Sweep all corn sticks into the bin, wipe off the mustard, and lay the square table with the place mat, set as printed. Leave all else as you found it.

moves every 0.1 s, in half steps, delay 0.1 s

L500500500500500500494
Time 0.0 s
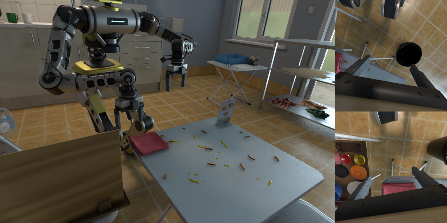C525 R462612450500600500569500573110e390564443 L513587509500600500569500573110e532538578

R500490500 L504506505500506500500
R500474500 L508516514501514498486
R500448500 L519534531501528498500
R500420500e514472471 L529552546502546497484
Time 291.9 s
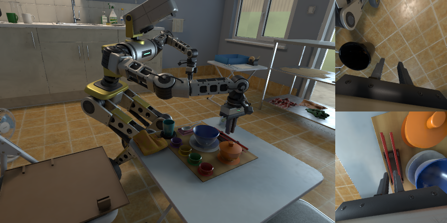C525 R571610441500600500414500449013e499563443 L544609610500600500535500594036e495534659

R460440505500512500538
R433460509500522500500e450510442
R408472513500530500526e429506426
R391478515502534501500e414492420
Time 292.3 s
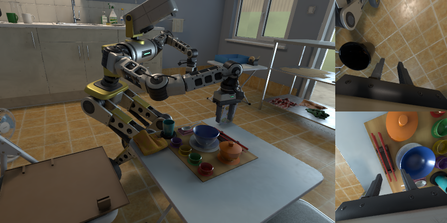C525 R560598443501600499408501460066e493562435 L544609610500600500535500594036e495534659

R385480518502536501513e411472425
R382478519501538503500e407454432
R382480519503538504500e414452445
R382480519503538502500e413470459 Le497500501
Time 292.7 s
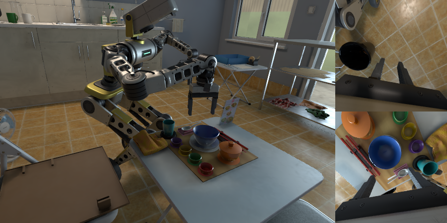C525 R536593446501600499401501486090e474556419 L544609610500600500535500594036e495533659

R384480520503536502500e415486468
R389478518502534501500e420486476
R399482517501532503500e426486481 Le500500500
R425486511501524503500
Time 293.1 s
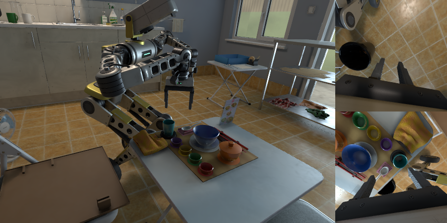C525 R511589450501600499401501512090e455551411 L544609610500600500535500594036e495534659

R453492506502516501500
R479498504
hold
R499500502501500503500
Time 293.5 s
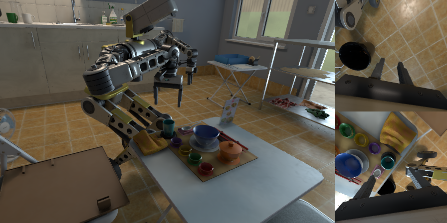C525 R503587451501600500402501521090e446550409 L544609610500600500535500594036e495533659

hold
hold
hold
hold
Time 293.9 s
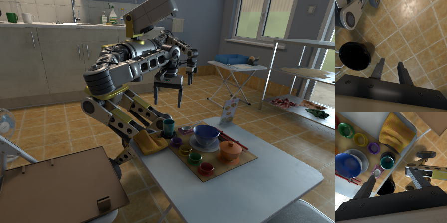C525 R502587451500600500402500522090e447550409 L544609610500600500535500594036e495533659

hold
hold
hold
hold
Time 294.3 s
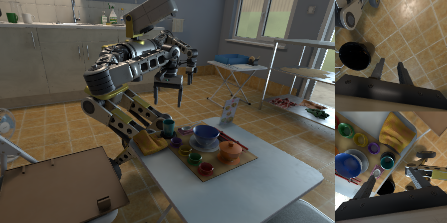C525 R502587451500600500402500521090e447550409 L544609610500600500535500594036e495533659

hold
hold
hold
hold
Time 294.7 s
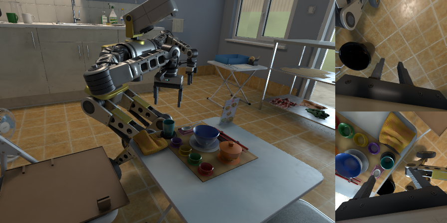C525 R502587451500600500402500521090e447550409 L544609610500600500535500594036e495533659

done
